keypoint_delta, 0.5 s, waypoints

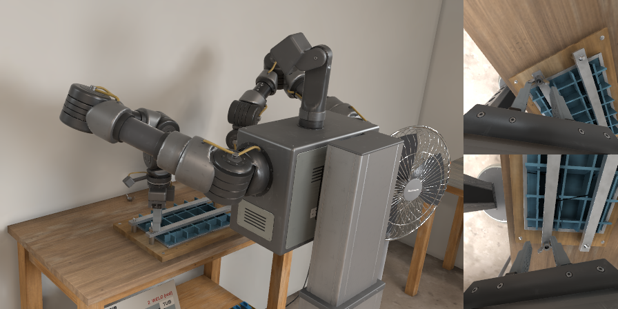R 68 726 1621, 0 100 0, -87 0 50, 37. L -156 727 1419, 0 100 0, -5 0 100, 38. Base. Camera 808, 3 33 94, 100 -8 0

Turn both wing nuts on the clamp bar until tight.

R539501525508500508490500491 L459501522487500502514500497 B500500500
